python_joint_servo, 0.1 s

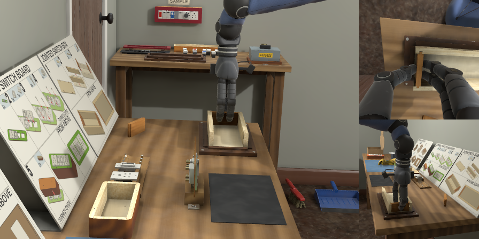R joints 0 131 -4 112 -67 40 21, 543 -618 51, -1 8 -100, -14 99 8, 7, tips 0 -16 176, 15 14 177, -15 14 178. Torso joints 323. Base. Camera 429 1156 503, 14 -96 -26, -99 -15 3
arm.servo_j([0.001, 2.290, -0.069, 1.952, -1.165, 0.699, 0.364])
arm.gripper.move(0.007)
arm.move_thumb(0.000, -0.016, 0.176)
arm.move_index(0.015, 0.014, 0.177)
arm.move_middle(-0.015, 0.014, 0.178)
torso.move(0.323)
base.move(0.000, 0.000, 0.000)

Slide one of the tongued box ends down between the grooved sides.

arm.servo_j([0.000, 2.290, -0.069, 1.952, -1.165, 0.699, 0.363])
arm.gripper.move(0.011)
arm.move_thumb(0.000, -0.019, 0.176)
arm.move_index(0.015, 0.017, 0.177)
arm.move_middle(-0.015, 0.016, 0.178)
